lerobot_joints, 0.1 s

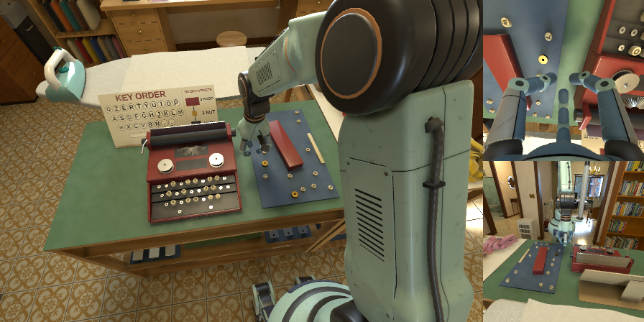R joints -12 27 102 -2 44 -56, 470 104 935, 0 0 -100, 34 94 0, 24, tips 0 -21 146, 17 9 145, -17 10 145. Torso joints 277. Base. Head -8 56. Camera 42 200 1515, 55 -8 -83, -14 -99 0
{"j1.pos": -12.2, "j2.pos": 26.6, "j3.pos": 102.3, "j4.pos": -2.1, "j5.pos": 43.8, "j6.pos": -56.4, "grip.pos": 17, "thumb_x.pos": 0.0, "thumb_y.pos": -20.9, "thumb_z.pos": 145.9, "index_x.pos": 16.5, "index_y.pos": 9.3, "index_z.pos": 145.2, "middle_x.pos": -16.8, "middle_y.pos": 9.8, "middle_z.pos": 145.1, "t1.pos": 277.2, "forward.pos": 0.0, "left.pos": 0.0, "turn_left.pos": 0.0, "pan.pos": -7.9, "tilt.pos": 56.1}

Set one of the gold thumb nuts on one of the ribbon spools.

{"j1.pos": -7.4, "j2.pos": 28.6, "j3.pos": 103.6, "j4.pos": -2.0, "j5.pos": 40.4, "j6.pos": -56.2, "grip.pos": 21, "thumb_x.pos": 0.0, "thumb_y.pos": -23.0, "thumb_z.pos": 146.7, "index_x.pos": 19.6, "index_y.pos": 11.8, "index_z.pos": 146.6, "middle_x.pos": -19.2, "middle_y.pos": 11.5, "middle_z.pos": 146.1, "t1.pos": 277.2, "forward.pos": 0.2, "left.pos": 0.0, "turn_left.pos": 0.0, "pan.pos": -7.9, "tilt.pos": 56.0}
